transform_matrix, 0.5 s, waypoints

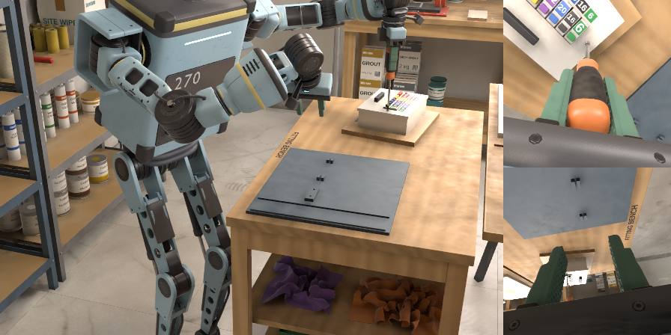R 488 10 1101, -27 49 -83, -87 -48 0, 44. L 392 519 1086, 1 0 -100, 75 -67 1, 29. Base. Camera 1456 -1218 1678, -62 65 -43, 73 69 -1
right matrix: 0.403 -0.875 -0.269 0.488 -0.726 -0.485 0.487 0.010 -0.557 -0.001 -0.831 1.101; gripper: 0.044
left matrix: 0.665 0.747 0.013 0.392 0.747 -0.665 -0.002 0.519 0.007 0.011 -1.000 1.086; gripper: 0.029
base: 0.000 0.000 0.000

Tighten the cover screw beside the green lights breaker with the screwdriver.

right matrix: 0.404 -0.874 -0.269 0.489 -0.726 -0.485 0.487 0.010 -0.556 -0.001 -0.831 1.101
left matrix: 0.972 -0.236 0.004 0.394 -0.236 -0.972 0.000 0.521 0.004 -0.001 -1.000 1.082; gripper: 0.000
